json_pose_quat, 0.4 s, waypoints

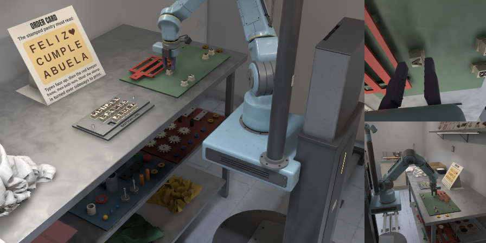R 505 -96 895, -1 -1 -100, -100 -1 1, 27. Base. Camera -457 1304 1739, 46 -70 -55, -84 -54 -1
{"arm": {"position": [0.505, -0.096, 0.895], "rotation": [0.006, 0.710, -0.705, 0.001], "gripper": 0.027}, "base": [0.000, 0.000, 0.000]}

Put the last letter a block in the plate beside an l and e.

{"arm": {"position": [0.508, -0.097, 0.880], "rotation": [0.009, 0.709, -0.705, 0.004], "gripper": 0.023}}
